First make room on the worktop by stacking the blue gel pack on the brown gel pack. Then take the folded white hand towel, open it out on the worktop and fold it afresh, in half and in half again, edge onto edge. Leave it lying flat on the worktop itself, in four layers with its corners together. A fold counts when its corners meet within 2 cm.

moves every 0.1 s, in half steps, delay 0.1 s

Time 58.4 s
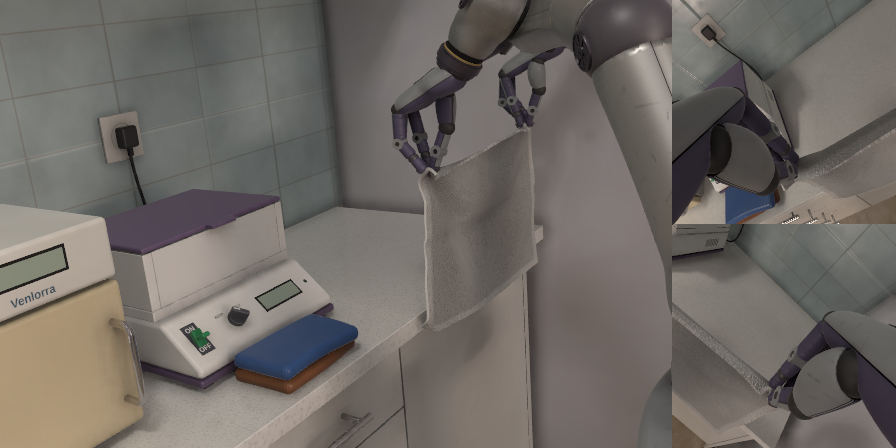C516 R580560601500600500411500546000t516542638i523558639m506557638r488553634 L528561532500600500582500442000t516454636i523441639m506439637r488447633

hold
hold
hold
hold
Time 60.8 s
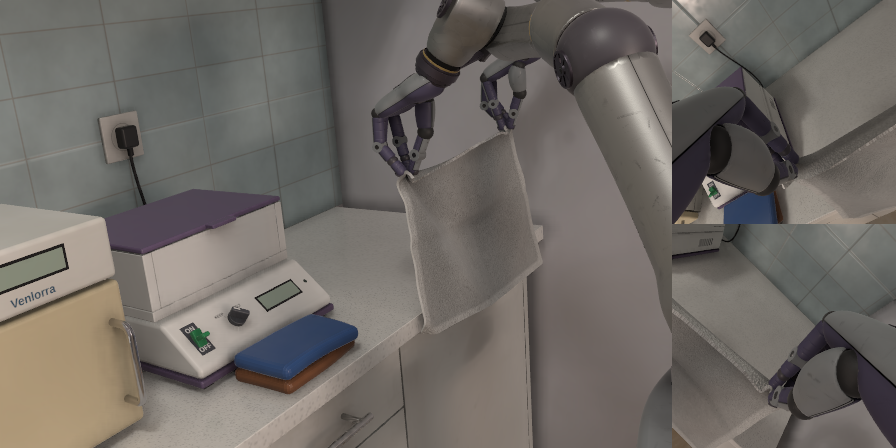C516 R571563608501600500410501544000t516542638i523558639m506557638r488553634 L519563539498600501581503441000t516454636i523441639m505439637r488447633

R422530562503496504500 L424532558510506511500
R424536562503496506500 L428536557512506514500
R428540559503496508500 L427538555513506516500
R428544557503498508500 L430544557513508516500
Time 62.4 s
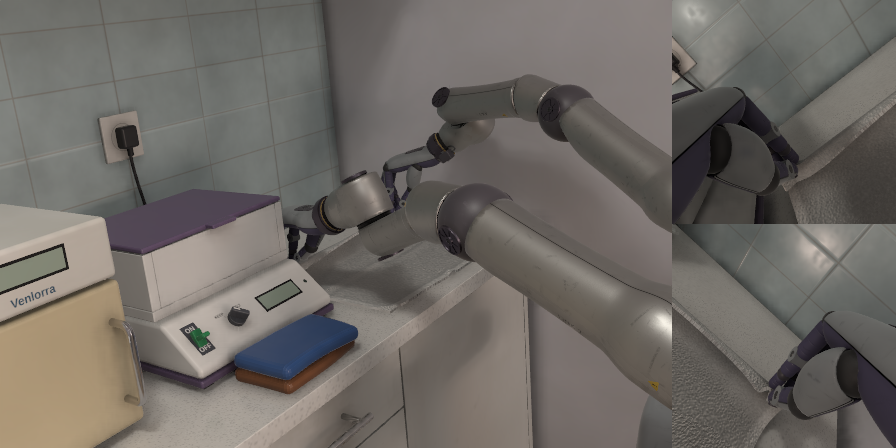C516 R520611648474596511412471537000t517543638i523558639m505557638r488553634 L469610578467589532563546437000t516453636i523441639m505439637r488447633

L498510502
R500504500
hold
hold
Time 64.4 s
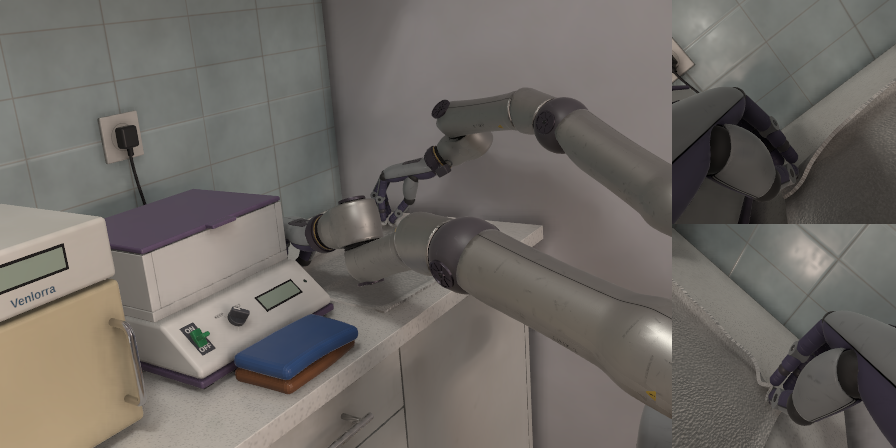C516 R517615651468594513414466537010t517539636i524565639m505566637r487569635 L464614582463585539559553439009t517460636i524437638m505432637r487433634

Rt500494500i500504499m500504500 Lt500505500m500498500
Rt500499500 Lt500501500
R500498500m500499500
R502490498i500499500 L502490498
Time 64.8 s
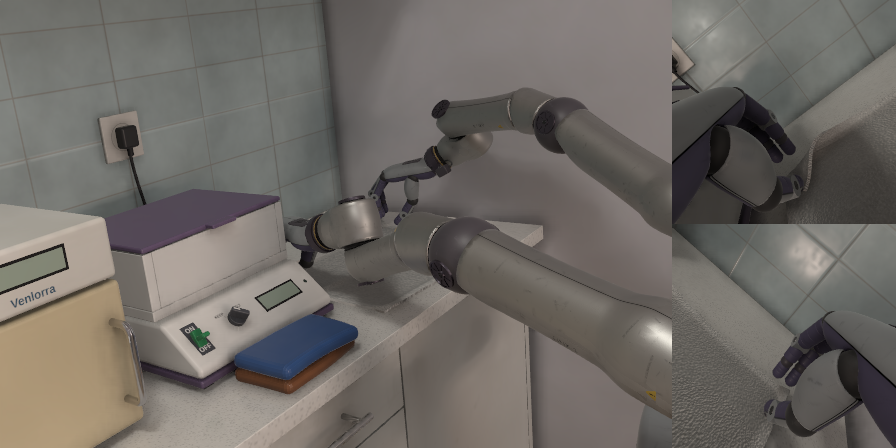C516 R517615651468594513414466537025t517531637i524572638m506572637r486572634 L464614582463585539559553439024t517469637i524428638m506428637r486427633

R505478495 L505478495
R513462490 L513460492
R520452485500500498500 L518452487498500498500
R532454473499502494500 L533454475493498493500
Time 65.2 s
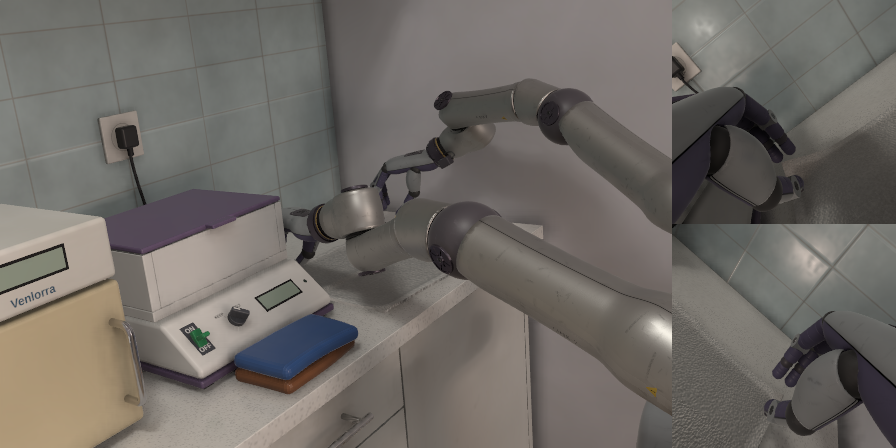C516 R519609649469594513414466537024t517531637i524572638m505571637r486572634 L466608580463585539559553439024t517469637i524428638m505428637r486427633

R547466461496502488500 L549464462488496488500
R559472449494500485500 L563468450483496482500
R564480444491502483500 L569478445479496481500
R568486441491502483500 L570488443479496481500
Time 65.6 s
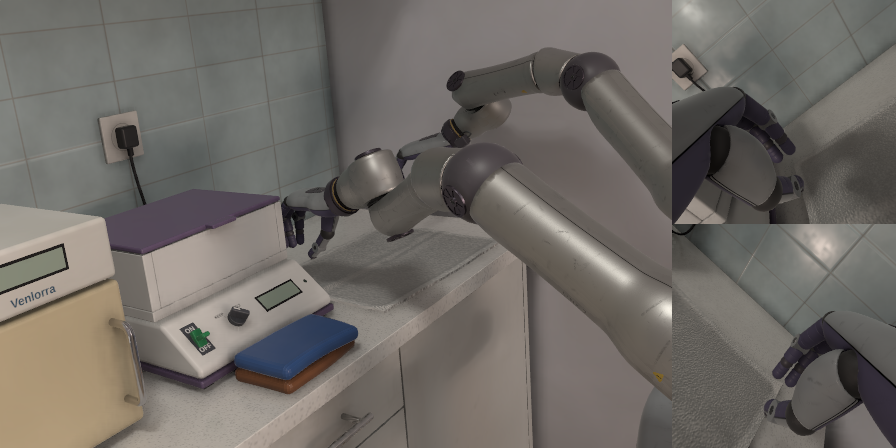C516 R530602640477597510412475539024t517531637i524572638m506571637r486572634 L477600572471591530565541436024t517469637i524428638m505428637r486427633

R568492439494502485500 L572496443479496481500
R570502439494504489500 L572504443481494483500
R572510439497504490500 L570512443484494484500
R570514439497504490500 L569518445486494486500
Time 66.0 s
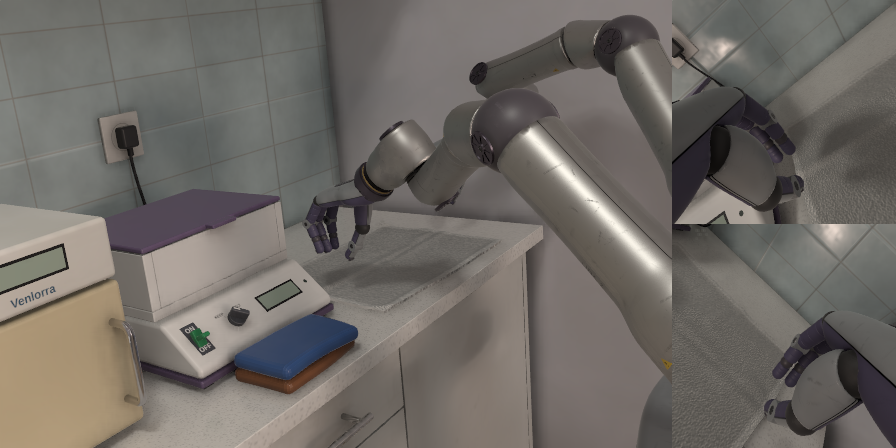C516 R546601627486599507411485543024t517531637i524572638m506571637r486572634 L493600559482597517571524434024t517469637i524428638m505428637r486427633

R566512440495504493500 L567516446488494486500
R554510454495504495500 L554512458488494488500
R538506468497502494500 L536508470491496491500
R518504485 L516506487
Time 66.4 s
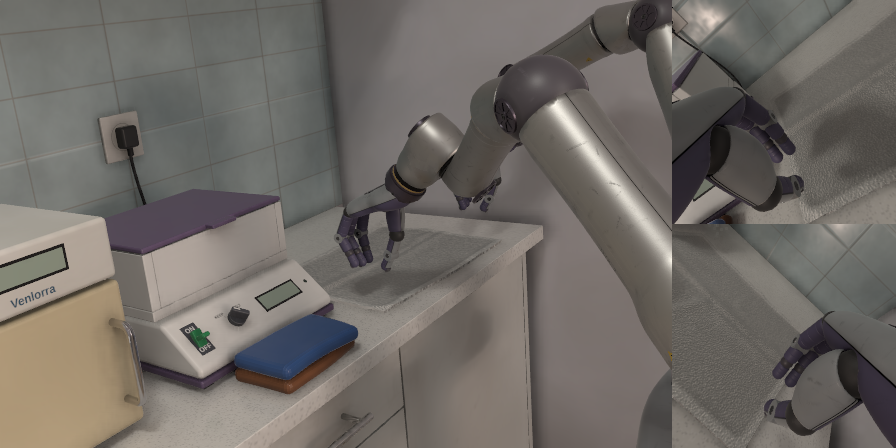C516 R559603616491599505412490546024t517531637i524572638m506571637r486572634 L506603549491599508576512436024t517469637i524428638m506428637r486427633

R505500495 L505502495
hold
hold
R501524496500502500500 L498522498500502498500
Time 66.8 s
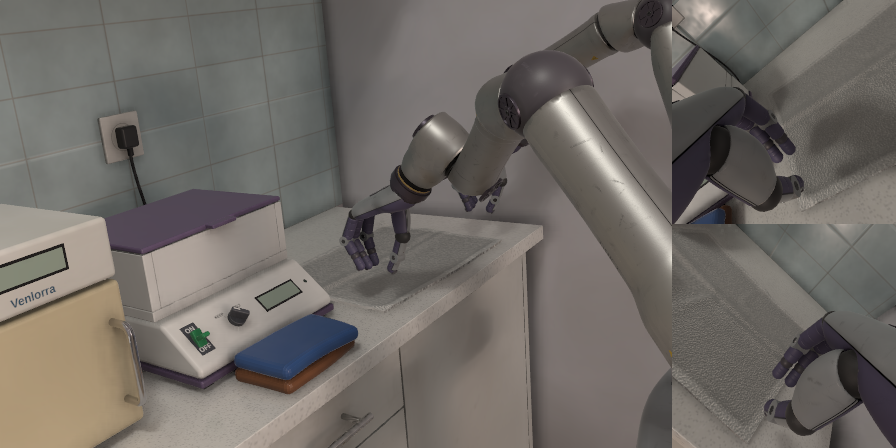C516 R560604614492600504411491545024t517531637i524572638m506571637r486572634 L508604547492599507576511436024t517469637i524428638m506428637r486427633

R504548489500504500500 L495544495500504498500
R504558487498506500500 L493554493498504498500
R504554489500506500500 L493550493498504498500
R503542493 L495540497500504498500
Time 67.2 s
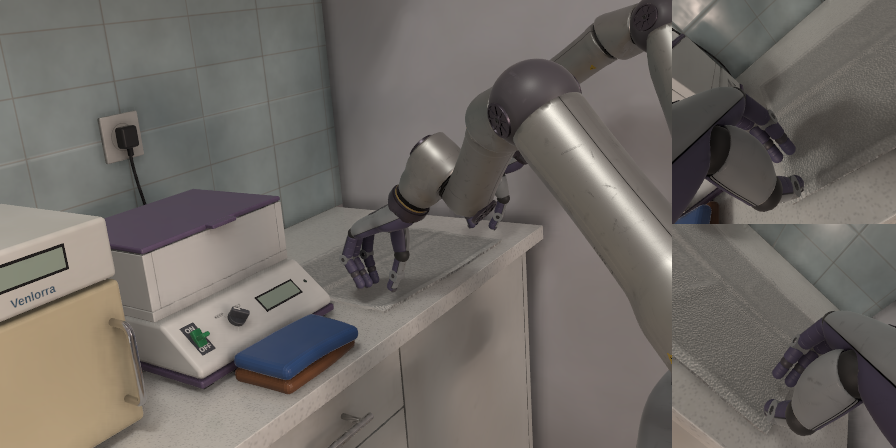C516 R561613612492600504413491548024t517531637i524572638m506571637r486572634 L507613546493600506574509434024t517469637i524428638m505428637r486427633

R502526498 L498526498
R500520500 L500520500
R500516500 L500516500
R500510500 L500510500
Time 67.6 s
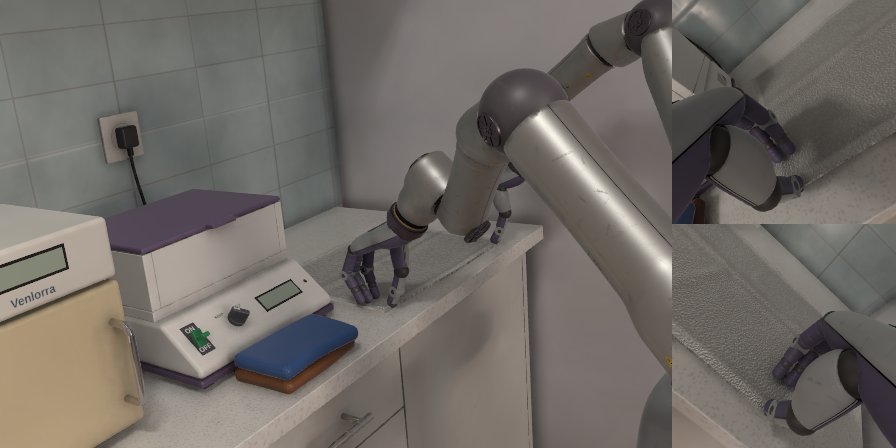C516 R562619612492600505413491549024t517531637i524572638m506571637r486572634 L506618546494600506574509433024t517469637i524428638m506428637r486427633

hold
hold
hold
Rt499499501
hold
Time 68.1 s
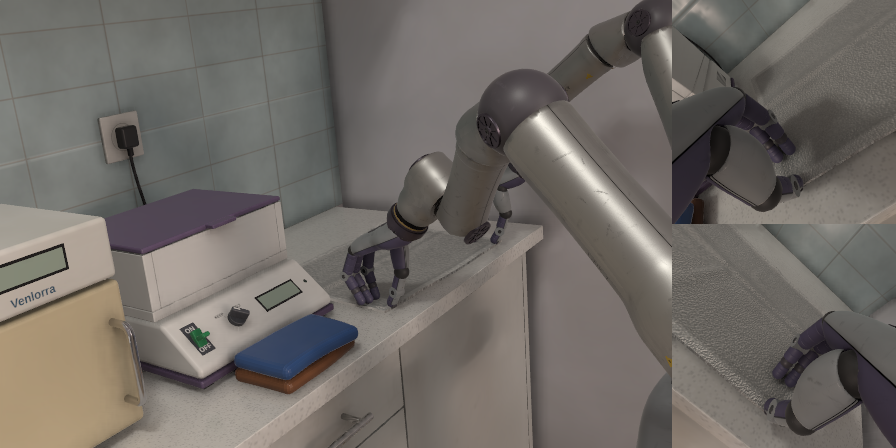C516 R562619612493600505413491549023t517532636i524572638m506571637r486572634 L506618546494600506574508433023t516468636i524428638m506428637r486427633

Rt498499501
Lt500501501
Rt499502500i500497500m500498500r500497500 Lt500498500i500502500m500502500r500502500
Rt499505500i500495500m500496500r500495500 Lt500496500i500505500m500504500r500504500
Ri500495500m500496500r500495500 Lt500495500m500504500
Rt500504500i500495500m500496500r500495500 Li500505500m500504500r500504500
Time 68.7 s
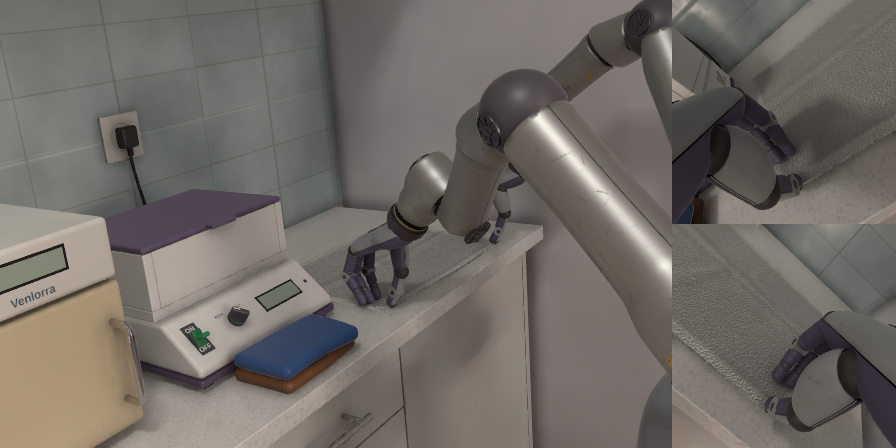C516 R562619612493600505413491549017t517535637i524568638m505569637r487569634 L507618546494600506574508433018t516466637i524432638m506431637r487430633

Rt500504500i500495500m500496500r500495500 Lt500497500i500505500m500504500r500504500
Rt500504500i500495500m500496500r500495500 Lt500497500i500505500m500504500r500504500
Rt500504500i500495500m500496500r500495500 Lt500496500i500505500m500504500r500504500
Rt500503500i499495500m500496500r500495500 Li500505500m500505500r500504500
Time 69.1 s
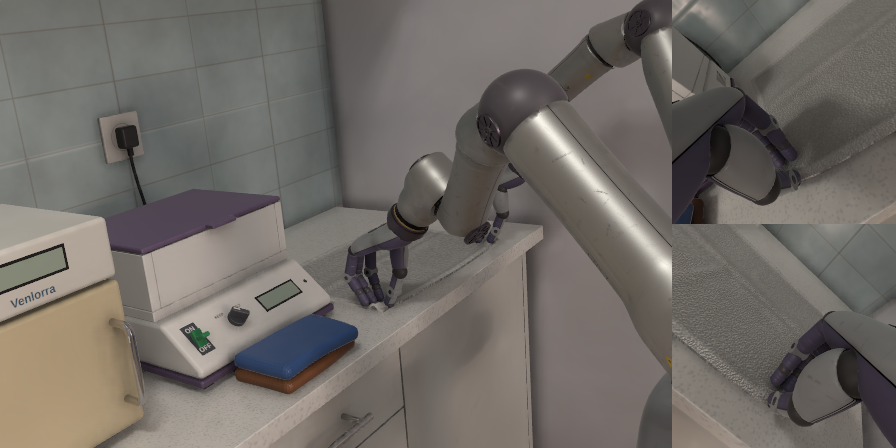C516 R562619612493600505413491549006t516540637i523562638m505564638r487562634 L506618546494600506574508433008t516462636i523437638m505436638r487435633

Rt500503500i499494499m500495500r500495500 Lt500497500i500505500m500505500r500504500
Rt500503500i499494499m500495500r500495500 Lt500497500i499506500m500505500r500504500
Rt500504500i499494499m500495500r500495500 Lt500496500i499506499m500505500r500504500
Rt500499500i499494499m500495500r500496500 Lt500495500i499506498m500505500r500504500
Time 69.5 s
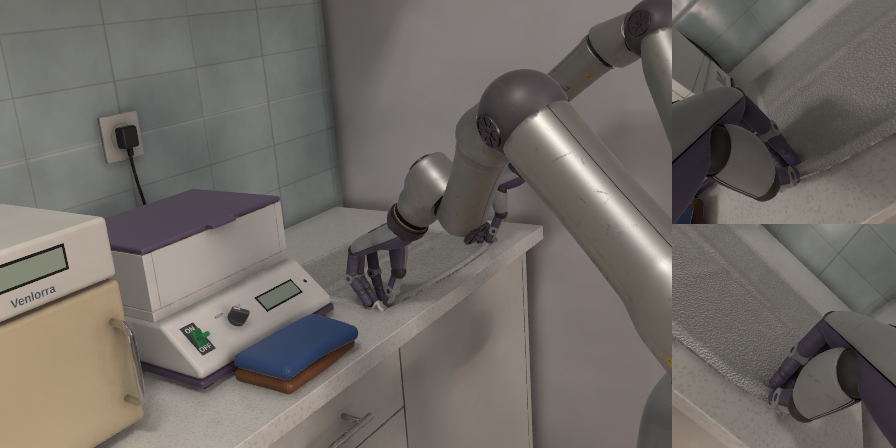C516 R562619612492600505413491549000t517543637i523558639m506559638r488556634 L506618546494600506574509433001t516459637i523442639m506441638r487440633

Ri500496499m500494500 Lt500499500i500503499m500506500r500504500
Rt500503499m500498499 Lt501497499i500503499m500502499r500505500
Rt501514496i499491497m500496497 Lt502485495i499510497m500505497r500504500
Rt503525491i499485494m500494496 Lt503474490i499516494m500508495
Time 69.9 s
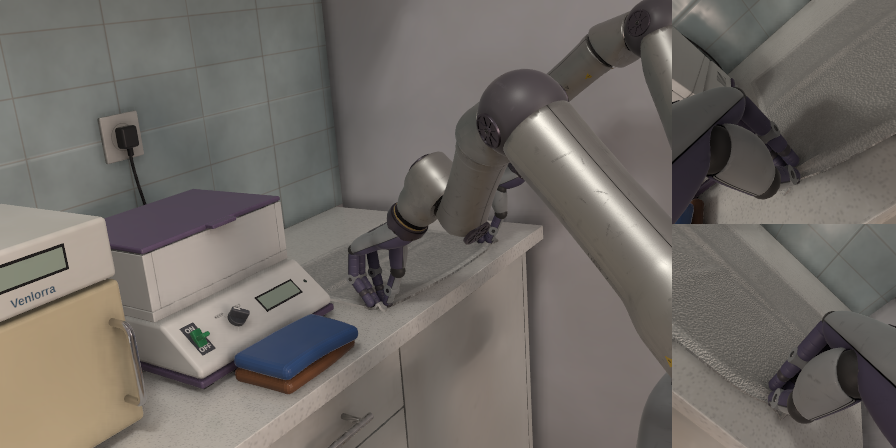C516 R562619612492600505413491549000t517542637i523557639m506557639r488553634 L506618546494600506574509433000t516460637i523443639m505443639r488445633

R500504498t504532486i498481491m500491495 L498506498t504467485i498521491m500511494
R498492500i498480491m500491495 L498494500500500502500
R496474501498498500500 L496474503503500504500
R494446503500498502500 L494446503505500507500
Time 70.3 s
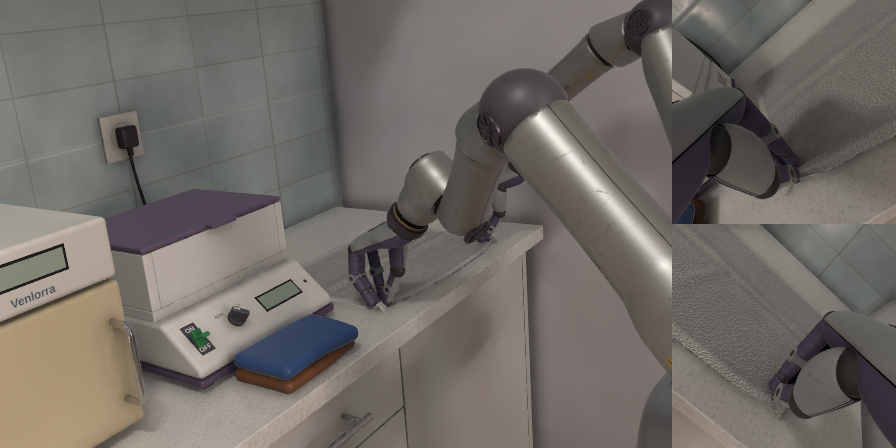C516 R561618612492600504413491549000t516548636i523556638m505554637r488553634 L506617546493600506574509433000t516459637i523445638m505444638r488447633

R493426507501498504500 L495426505507498509500
R488420512501496504500 L492418511507498509500
R483420519 L484420516508500511500
R475426524503498504500 L475426522510500511500
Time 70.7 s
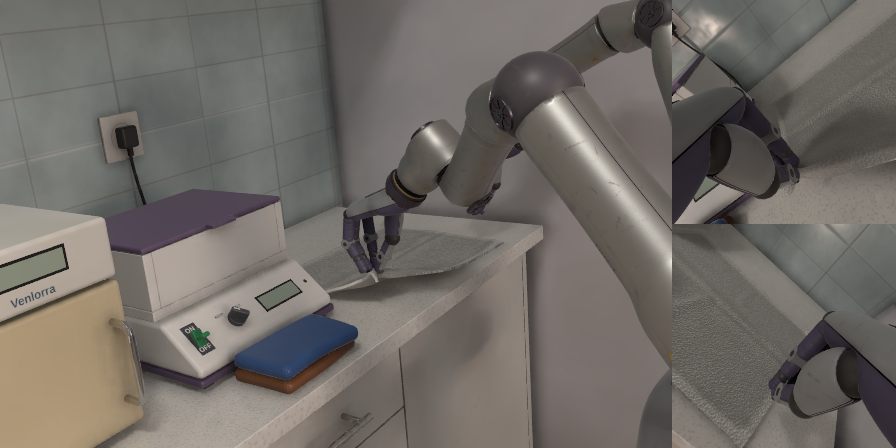C516 R559603614490599505412489547000t516548636i523556638m506554637r488553634 L504601548487598512573518434000t516459637i523445638m506444638r488447633

R470432529503498504500t504525488i498481491r500502500 L472430526510500511500
R475450524501498504500i499482491r500504500 L477450522507500509500
R484468515 L486466514505500505500
R491484507t504523490i499484493m500494497 L493484507
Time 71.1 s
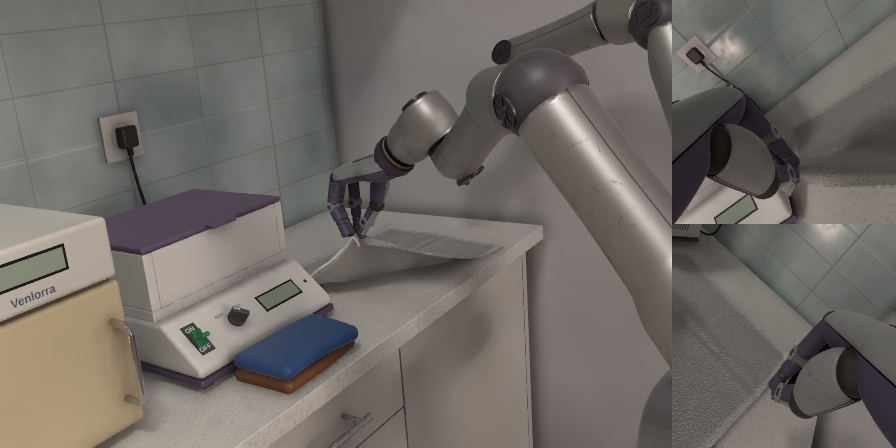C516 R554589619488599505412487546000t516549636i523556638m506554637r488556634 L499588553480596518572527436000t516459637i523445638m506444638r488447633

Rt502514493i499489495m500496498 L499494504
Rt501506497i499494498m500499500
Rt500498499i500498499m500501500 L500500500
hold
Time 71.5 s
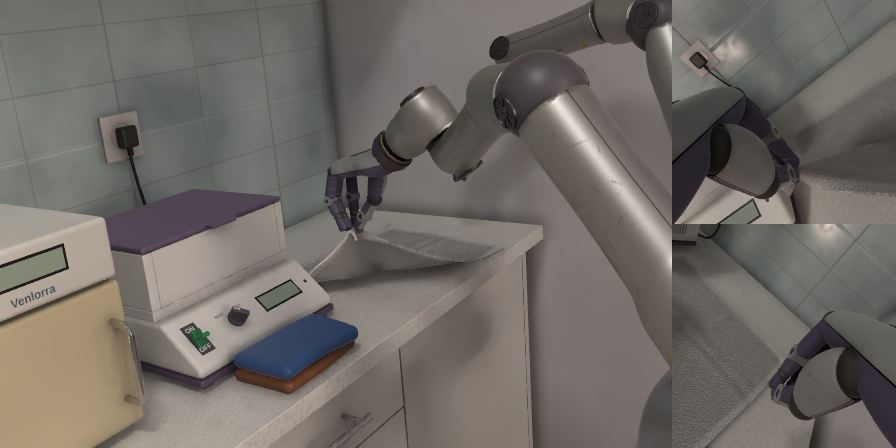C516 R553588620487599505412486546000t516547635i523557638m505555637r488557634 L498587554480596518571527436000t516459637i523445638m506444638r488447633

hold
Ri500499500
R503506493502500500500t500501500
R510528472502500502500t500497501i500503501m500504501r500504500
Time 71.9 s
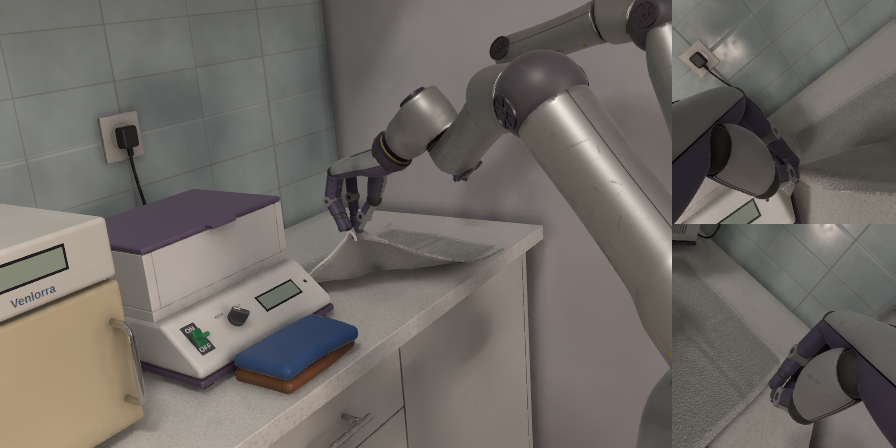C516 R553588620487599506412486546000t516545635i523557638m506555637r488557634 L498587554480596518572527436000t516459637i523445638m505444638r488447633

R517552451503502504500t500490501i501510500m500507500r499510500
R521566438503504504500t500486501i501513501m500514501
R523570434i501511499m500512500r499508500
R522568442502502502500r499506500
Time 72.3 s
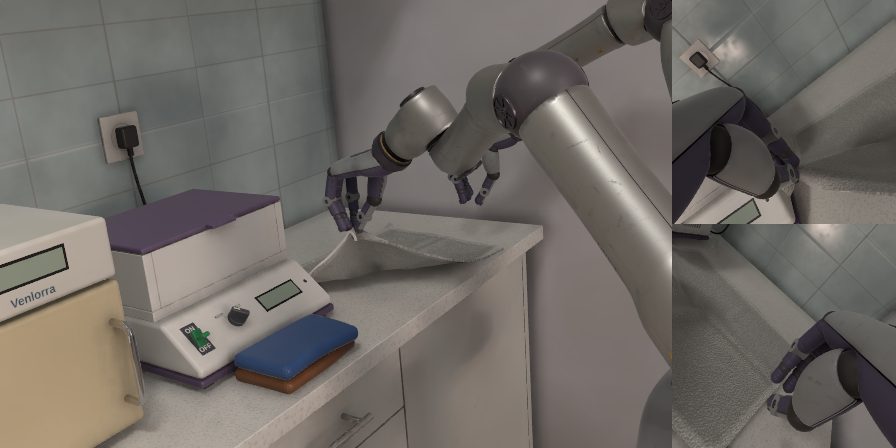C516 R557600609485599508413483547016t516534636i524568639m505566638r487566634 L498587554480596518572527436000t516459637i523445638m506444638r488447633

R517566453t500499500i500502499
R511562466
R503556481500500500500
R501538494t501501500i500499500
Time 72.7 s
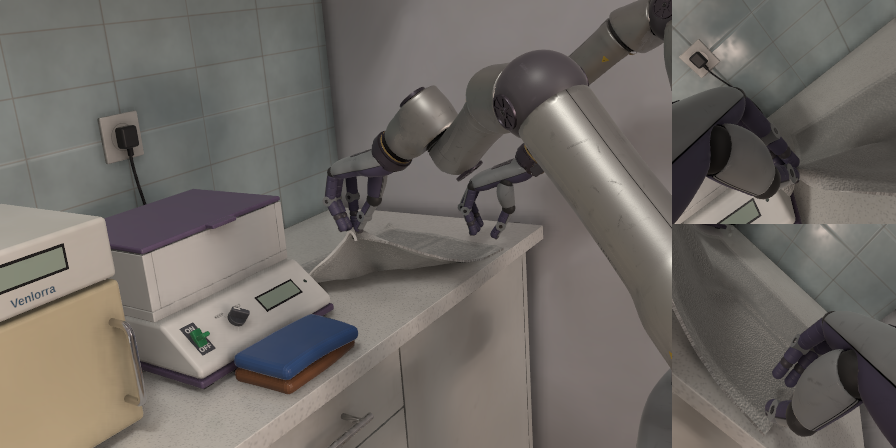C516 R560614600485598509414482548023t516531636i524572638m505571638r486571634 L498587554480596518572527436000t516459637i523445638m506444638r488447633

R500524500
R500518500
R498516500
R500510500t500500501
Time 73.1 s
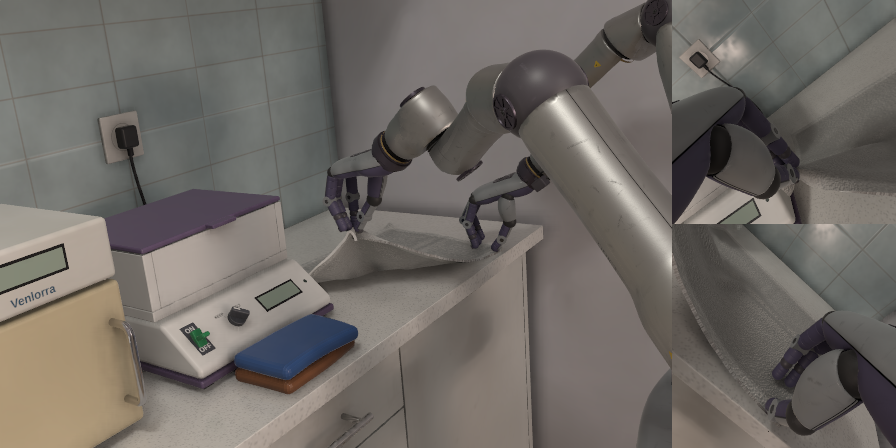C516 R560619599485598510414482548021t517533636i524571638m506571638r486571634 L498587554480596518571527436000t516459637i523445638m506444638r488447633

hold
Rt500497502
hold
Rt500495501
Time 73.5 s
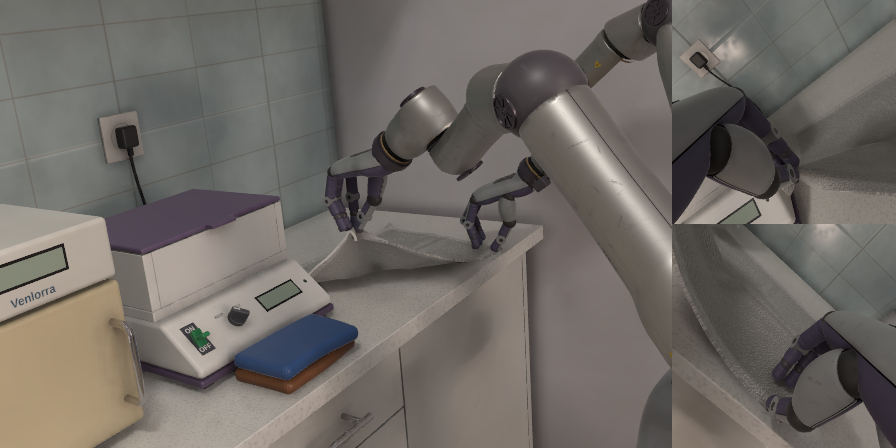C516 R560619599485598509414482548019t517536636i524571638m506571638r486571634 L498587554480596518572527436000t516459637i523445638m505444638r488447633

Rt500494501
hold
Rt500493502
R498508498498500500500
R499506496493500495500t500492502
R499500496493500493500
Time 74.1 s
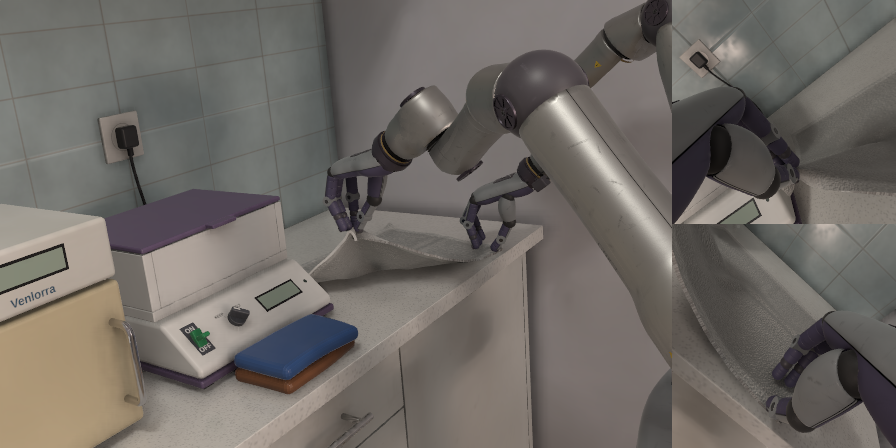C516 R560619599485598509414483548019t516535636i524571638m505571638r486571634 L498587554480596518572527436000t516459637i523445638m506444638r488447633

Rt500490502
R500504498500500498500t500491501
R500512498
R500516498
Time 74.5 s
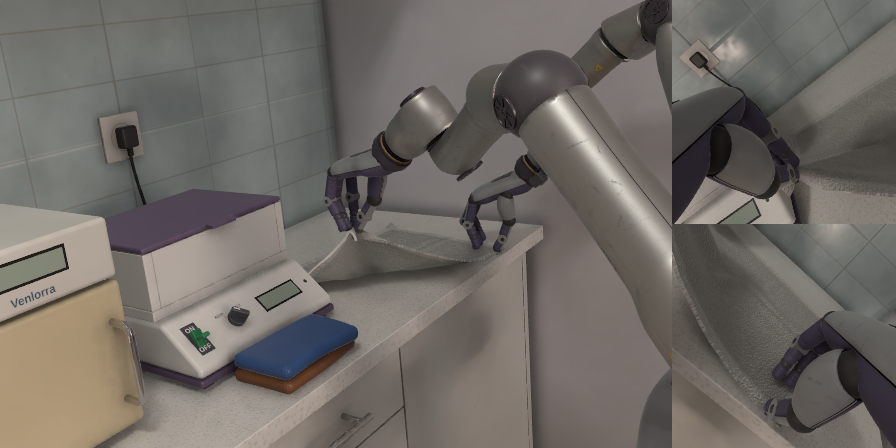C516 R561619599489599506413487548023t517532637i524571638m505571638r486571634 L498587554480596518572527436000t516459637i523445638m506444638r488447633

R500516498t500494501
hold
hold
Rt499491502i500499500r500499500
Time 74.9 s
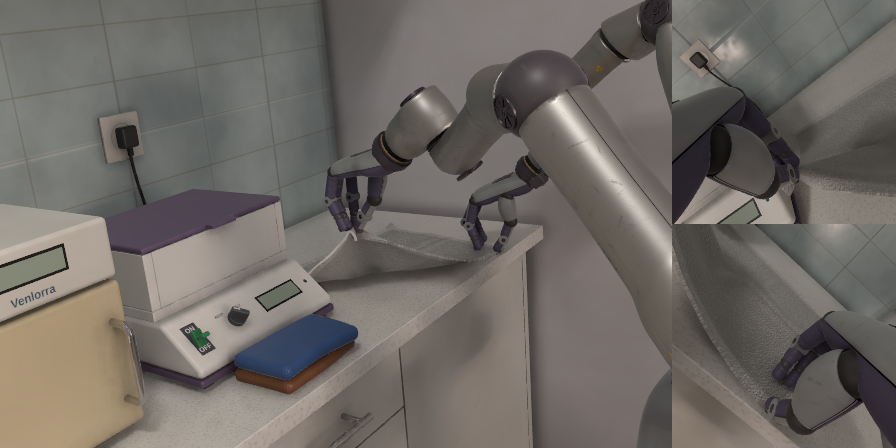C516 R561619599489599506413487548021t517533636i524571638m506571638r486571634 L498587554480596518571527436000t516459637i523445638m505444638r488447633

Rt499500501i499495500m500495500r500495500
Rt499501501
Rt499501501i499494500m500495500r500495500
Rt500501501i499494500m500495500r500495500
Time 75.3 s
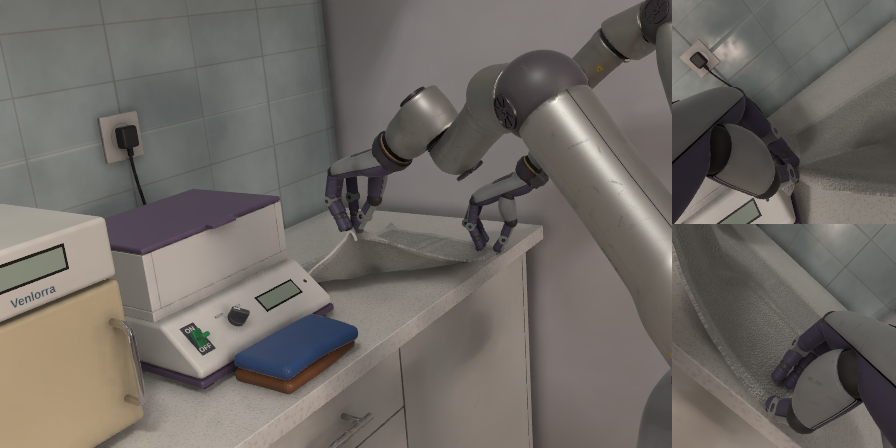C516 R561619599489599506413488548015t517535636i524567638m506567638r487567634 L498587554480596518571527436000t516459637i523445638m505444638r488447633

Rt500501501i499494500m500495500r500495500
Ri499494500m500495500r500495500
Rt500501501i499494500m500495500r500495500
Rt500501501i499494499m500495500r500495500
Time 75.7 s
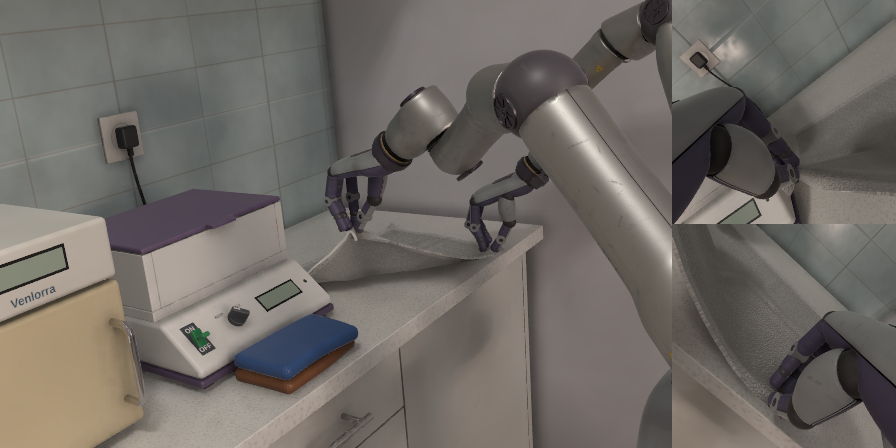C516 R561619599489599506413488548004t517540636i523560638m506562638r487561634 L498587554480596518571527436000t516459637i523445638m505444638r488447633

Rt500501501i499494498m500495500r500495500
Rt500496501m500494500r500495500
Rm500494500
Rt501506498i500495498m500498498
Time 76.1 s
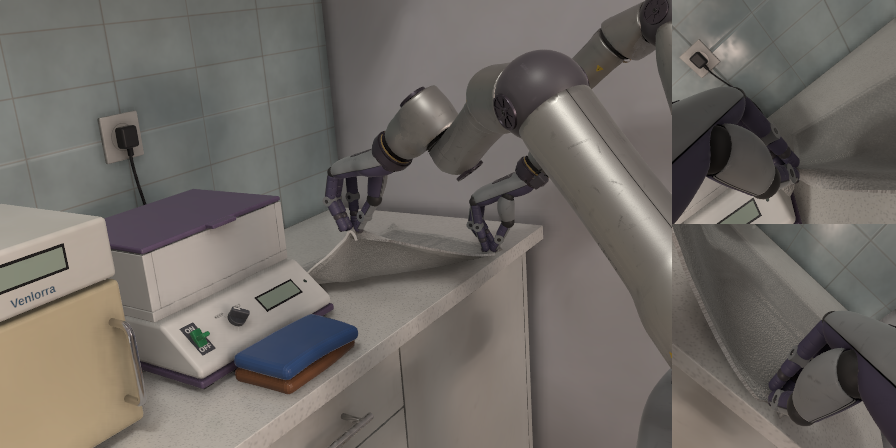C516 R561619599489599506413487548000t517541636i523556638m506557639r488555634 L498587554480596518572527436000t516459637i523445638m506444638r488447633

Rt502517494i499489496m500496496r500499500
Rt503527489i499484493m500493495
R496504501t503527489i499482492m500492495
R495490505
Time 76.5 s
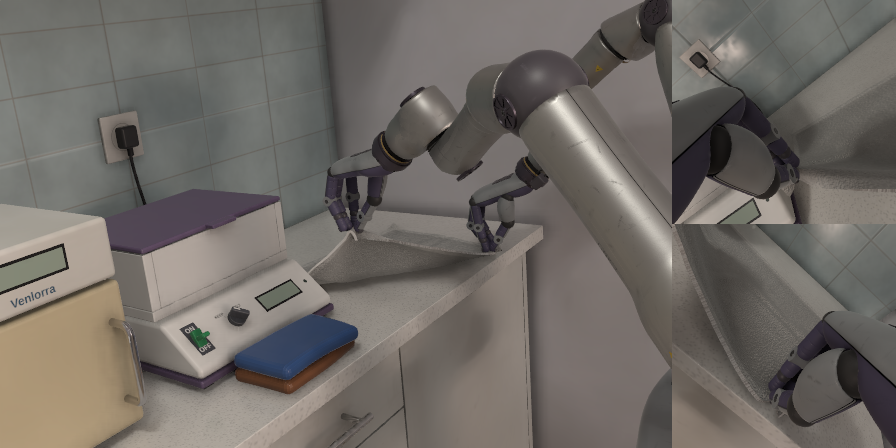C516 R561620599489599506413487548000t517544635i523554638m505556638r488553634 L498587554480596518571527436000t516459637i523445638m505444638r488447633

R493470509498498500500m500491495
R496452515500496500500m500490495
R496450515500496500500
R496458513i499482492
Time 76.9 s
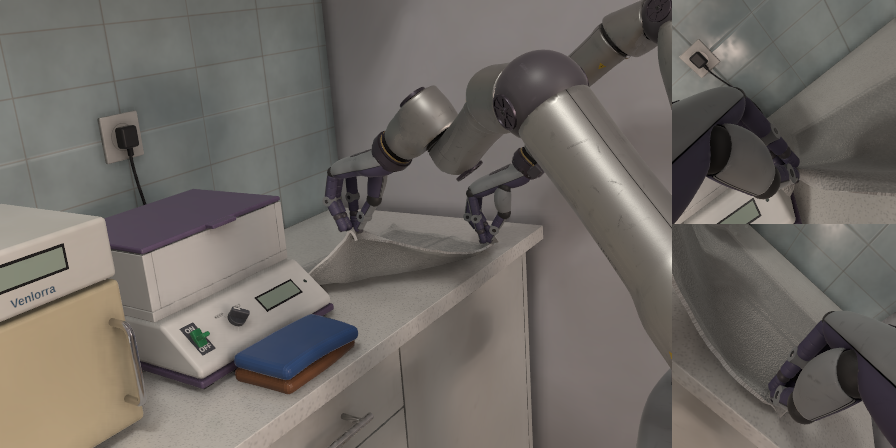C516 R560614600489599505412488547000t516546635i523554638m506557638r488553634 L498587554480596518572527436000t516459637i523445638m506444638r488447633

R497474507500498500500t503524489
R500490502
Rm500489495
hold
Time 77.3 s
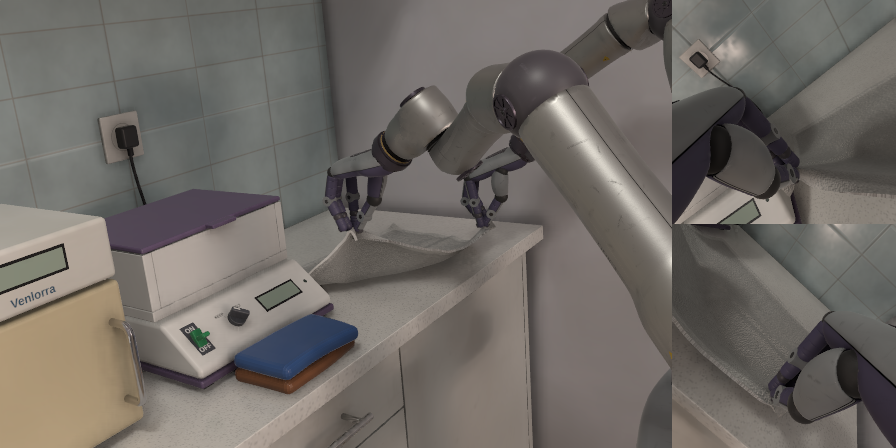C516 R559608602489599505412488545000t516546635i523554638m506557638r488553634 L498587554480596518572527436000t516459637i523445638m505444638r488447633

Rt504525489
Rt504524489i498481491
hold
Rt504524489
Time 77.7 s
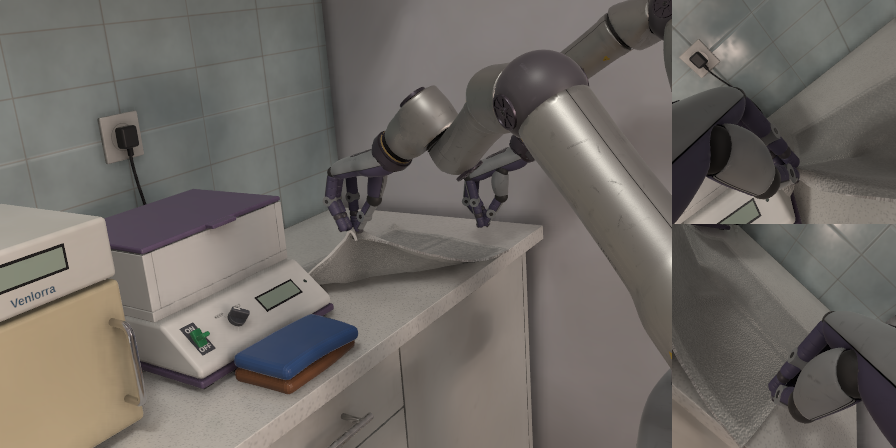C516 R559608602489599505412488545000t516547635i523554638m506553637r488553634 L498587554480596518572527436000t516459637i523445638m505444638r488447633

Ri499484492m500494496r500504500
hold
hold
Rt503516493i499488494m500496497
